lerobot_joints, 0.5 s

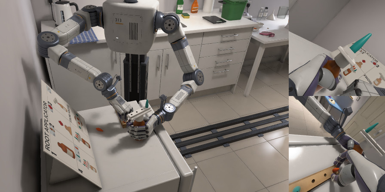R joints 82 19 -109 95 73 -33 10, 486 75 880, 0 0 -100, 30 96 0, 27, tips 15 26 124, 24 68 125, 7 68 126, -10 40 66, -21 39 59. L joints 7 31 -26 92 133 -14 -17, 574 118 921, 28 -96 -6, -96 -28 -4, 0, tips 16 -35 121, 22 -55 123, 5 -44 120, -13 -49 120, -27 -62 108. Torso joints 745. Base. Camera 1333 311 1638, -81 -14 -57, -19 98 3
{"right_j1.pos": 81.9, "right_j2.pos": 18.8, "right_j3.pos": -109.2, "right_j4.pos": 94.5, "right_j5.pos": 73.5, "right_j6.pos": -32.6, "right_j7.pos": 10.4, "right_grip.pos": 29, "right_thumb_x.pos": 15.2, "right_thumb_y.pos": 25.5, "right_thumb_z.pos": 124.0, "right_index_x.pos": 23.6, "right_index_y.pos": 68.2, "right_index_z.pos": 125.3, "right_middle_x.pos": 6.7, "right_middle_y.pos": 67.7, "right_middle_z.pos": 125.5, "right_ring_x.pos": -9.6, "right_ring_y.pos": 39.9, "right_ring_z.pos": 65.8, "right_little_x.pos": -21.5, "right_little_y.pos": 39.4, "right_little_z.pos": 59.3, "left_j1.pos": 7.1, "left_j2.pos": 31.0, "left_j3.pos": -25.7, "left_j4.pos": 92.5, "left_j5.pos": 133.2, "left_j6.pos": -13.7, "left_j7.pos": -16.8, "left_grip.pos": 0, "left_thumb_x.pos": 16.0, "left_thumb_y.pos": -35.0, "left_thumb_z.pos": 120.7, "left_index_x.pos": 22.0, "left_index_y.pos": -55.2, "left_index_z.pos": 122.9, "left_middle_x.pos": 5.0, "left_middle_y.pos": -44.5, "left_middle_z.pos": 120.3, "left_ring_x.pos": -12.5, "left_ring_y.pos": -48.6, "left_ring_z.pos": 119.7, "left_little_x.pos": -27.2, "left_little_y.pos": -61.9, "left_little_z.pos": 107.8, "t1.pos": 744.6, "forward.pos": 0.0, "left.pos": 0.0, "turn_left.pos": 0.0}

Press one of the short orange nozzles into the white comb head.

{"right_j1.pos": 81.9, "right_j2.pos": 19.0, "right_j3.pos": -109.2, "right_j4.pos": 94.7, "right_j5.pos": 73.6, "right_j6.pos": -32.7, "right_j7.pos": 10.3, "right_grip.pos": 12, "right_thumb_x.pos": 15.3, "right_thumb_y.pos": 31.6, "right_thumb_z.pos": 124.0, "right_index_x.pos": 23.6, "right_index_y.pos": 57.9, "right_index_z.pos": 125.3, "right_middle_x.pos": 6.7, "right_middle_y.pos": 57.3, "right_middle_z.pos": 125.0, "right_ring_x.pos": -9.6, "right_ring_y.pos": 40.4, "right_ring_z.pos": 66.0, "right_little_x.pos": -21.0, "right_little_y.pos": 39.2, "right_little_z.pos": 59.4, "left_j1.pos": 6.9, "left_j2.pos": 30.5, "left_j3.pos": -25.3, "left_j4.pos": 91.9, "left_j5.pos": 133.3, "left_j6.pos": -14.3, "left_j7.pos": -17.1, "left_grip.pos": 0, "left_thumb_x.pos": 15.4, "left_thumb_y.pos": -60.0, "left_thumb_z.pos": 110.8, "left_index_x.pos": 20.7, "left_index_y.pos": -43.9, "left_index_z.pos": 119.1, "left_middle_x.pos": 5.0, "left_middle_y.pos": -44.5, "left_middle_z.pos": 120.3, "left_ring_x.pos": -12.1, "left_ring_y.pos": -47.9, "left_ring_z.pos": 119.8, "left_little_x.pos": -27.1, "left_little_y.pos": -60.3, "left_little_z.pos": 107.6, "t1.pos": 744.4, "forward.pos": -0.1, "left.pos": 0.1, "turn_left.pos": 0.0}
